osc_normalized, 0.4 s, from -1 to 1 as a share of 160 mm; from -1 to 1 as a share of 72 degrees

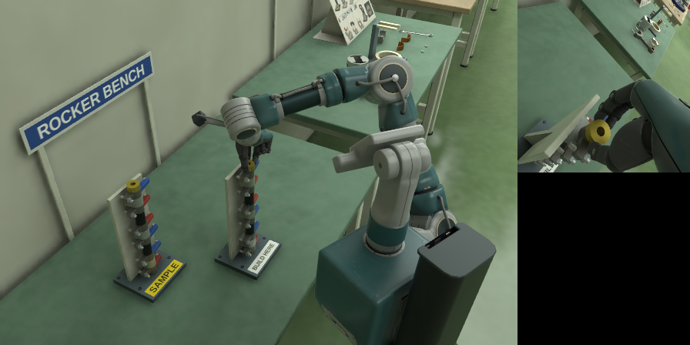R 452 49 1075, -1 1 -100, 64 -77 -1, 24, tips 15 27 124, 24 67 125, 5 66 124, -10 42 56, -22 41 51. Base. Camera -357 583 1825, 64 -45 -63, -57 -82 0

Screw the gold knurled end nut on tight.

[-0.001, 0.002, 0.004, -0.008, -0.002, -0.290, 0.51, -0.017, -0.125, 0.035, 0.007, 0.058, 0.014, -0.005, 0.048, 0.012, 0.002, -0.007, 0.001, 0.000, 0.000, 0.000, 0.000, 0.000, 0.000]
